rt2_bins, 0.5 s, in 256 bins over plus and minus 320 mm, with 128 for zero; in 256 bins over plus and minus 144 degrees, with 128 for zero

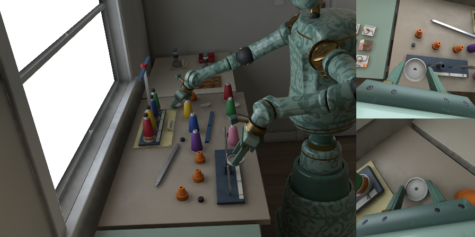R 691 -382 19, 54 -30 -78, -48 -87 0, 57. L 408 446 181, 51 -6 -86, -11 -99 0, 57. Base. Camera 449 1618 936, 11 -89 -45, -99 -7 -11

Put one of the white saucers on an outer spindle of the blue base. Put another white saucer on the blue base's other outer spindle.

0 128 128 128 128 128 128 134 137 127 121 128 128 128 136 128 128 128
